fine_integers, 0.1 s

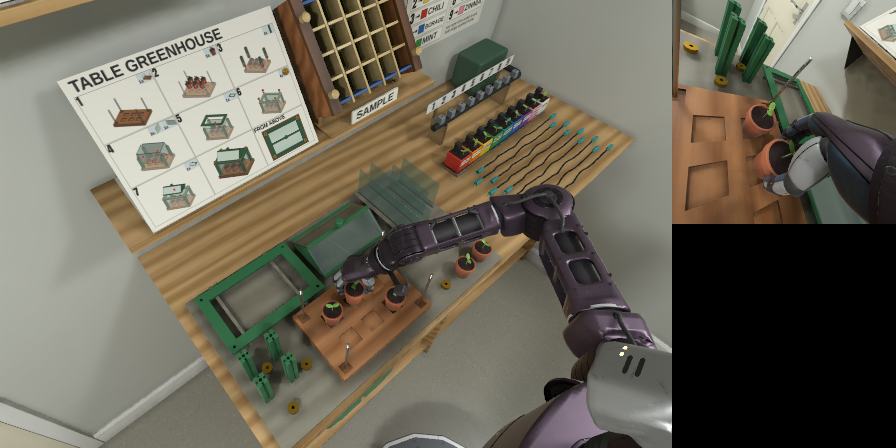R 505 -81 88, -1 0 -100, 71 71 0, 43, tips 12 11 105, 20 67 105, 5 66 105, -9 36 47, -18 35 43. Base. Camera 202 249 926, 45 -40 -80, -65 -76 2
50529,-8073,8818,-12009,-28943,28,4287,1233,1117,10451,2015,6680,10495,487,6648,10543,-866,3584,4688,-1831,3473,4264,0,0,0

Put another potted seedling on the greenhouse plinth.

50485,-8107,8233,-12026,-28969,-13,2823,1361,2332,10233,1891,6076,10448,493,6098,10390,-897,3520,4747,-1776,3397,4341,-24,-7,0
